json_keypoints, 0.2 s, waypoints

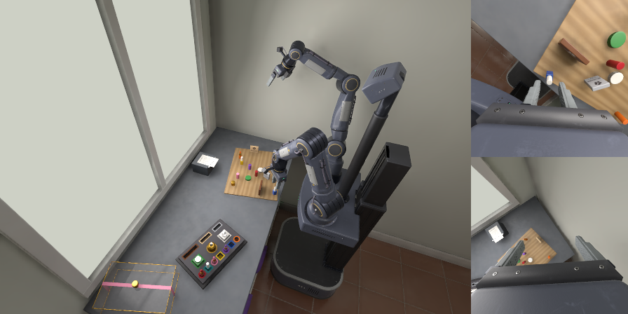R 463 -323 512, 41 -23 -88, -49 -87 0, 105. L 317 48 96, 1 1 -100, 64 -77 -1, 37. Base. Camera 211 963 1169, 26 -67 -70, -93 -36 0
{"right": {"points": [413.3, -295.6, 617.5, 493.2, -268.7, 511.7, 432.1, -377.4, 511.4]}, "left": {"points": [316.7, 46.8, 216.0, 335.4, 26.6, 95.9, 299.4, 70.2, 96.2]}, "base": [0.0, 0.0, 0.000]}

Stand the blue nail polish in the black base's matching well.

{"right": {"points": [413.4, -295.1, 617.6, 493.2, -268.2, 511.8, 432.2, -376.9, 511.6]}, "left": {"points": [316.8, 46.8, 210.7, 335.4, 26.0, 90.6, 299.4, 69.6, 90.8]}, "base": [0.0, -0.1, 0.000]}
